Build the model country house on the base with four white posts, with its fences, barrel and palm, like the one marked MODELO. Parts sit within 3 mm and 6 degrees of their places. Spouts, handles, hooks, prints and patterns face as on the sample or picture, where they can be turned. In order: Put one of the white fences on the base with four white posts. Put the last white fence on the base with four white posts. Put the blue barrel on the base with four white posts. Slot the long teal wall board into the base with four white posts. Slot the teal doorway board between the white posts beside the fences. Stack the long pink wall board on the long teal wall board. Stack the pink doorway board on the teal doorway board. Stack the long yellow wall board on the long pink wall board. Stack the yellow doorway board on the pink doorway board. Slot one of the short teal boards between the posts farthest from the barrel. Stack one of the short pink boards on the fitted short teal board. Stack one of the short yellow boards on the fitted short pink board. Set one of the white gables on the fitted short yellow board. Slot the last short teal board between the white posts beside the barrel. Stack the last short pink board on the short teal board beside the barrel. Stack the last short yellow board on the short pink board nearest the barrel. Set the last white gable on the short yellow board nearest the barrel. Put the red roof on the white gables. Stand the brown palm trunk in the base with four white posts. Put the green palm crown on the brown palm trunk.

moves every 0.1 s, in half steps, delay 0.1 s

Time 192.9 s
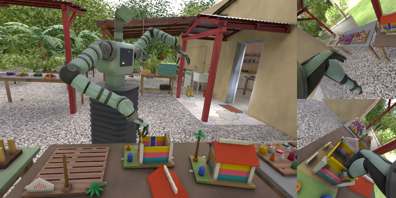C516 R496605440500600502600500501002t513530605i518544606m504546605e409525430 L576510596500600500408500538081t513510603i518411604m503410605e503444653

hold
R498510501
R498524501498500501500
R498532501
R498536501
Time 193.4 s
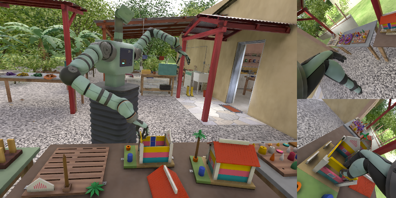C516 R496607440500600502600500502002t513531605i518544606m504546606e409527431 L576510596500600500408500538081t513510603i518411604m503410605e503444653

R498532501
R499524503t503510496i500496498m500498499
Rt501504499i500499500m500499500
R498498501t500499500i500501500m500501500
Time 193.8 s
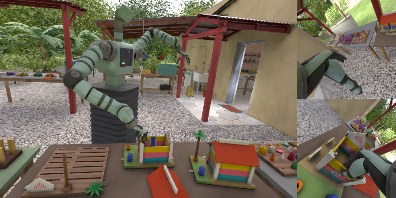C516 R496615440500600502600500502002t513530605i518544606m504546606e411532433 L576510596500600500408500538081t513510603i518411604m503410605e503444653

Rt500499500i500502501m500502500
Rt500499500m500502500
Rt500498500i500503501m500503500
Rt500495500i499507500m500506500
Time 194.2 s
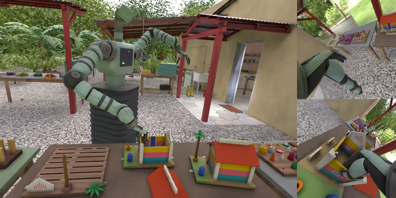C516 R496615440500600502600500501006t513528605i518546607m504548606e411532433 L576510596500600500408500538081t513510603i518411604m503410605e503444653

Rt500494500i499511500m500506500
Rt500497500i500510500
Ri501507499
Ri501501498
